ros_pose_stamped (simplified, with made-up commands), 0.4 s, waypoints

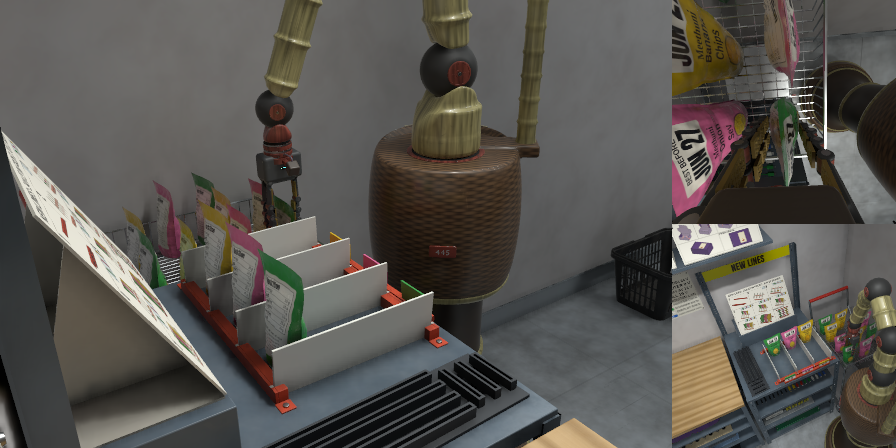R 186 -367 8, -1 1 -100, -62 78 1, 46. Base. Camera 1493 -22 600, -90 -15 -40, -15 99 -3
pose: {position: {x: 0.1856, y: -0.3672, z: 0.0081}, orientation: {x: 0.328, y: -0.945, z: -0.006, w: 0.002}}
gripper: {position: 0.0456}
base: {forward: 0.0000, left: 0.0000, turn_left: 0.000}

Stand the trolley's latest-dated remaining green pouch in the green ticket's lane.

pose: {position: {x: 0.1848, y: -0.3663, z: -0.0128}, orientation: {x: 0.331, y: -0.944, z: -0.003, w: 0.002}}
gripper: {position: 0.0276}
base: {forward: -0.0003, left: -0.0004, turn_left: 0.001}
